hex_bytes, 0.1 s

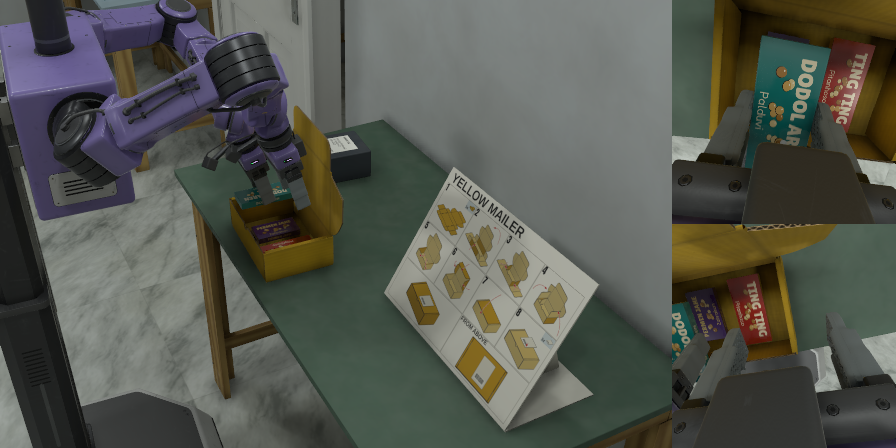R -95 885 1433, 23 97 10, 39 0 -92, 74. L -173 967 1572, 24 97 10, 39 0 -92, 54. Base. Camera 1091, -1 56 83, 100 1 0

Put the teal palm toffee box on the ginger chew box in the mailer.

80080080080080080036584E7FF8408008008006F5800800800
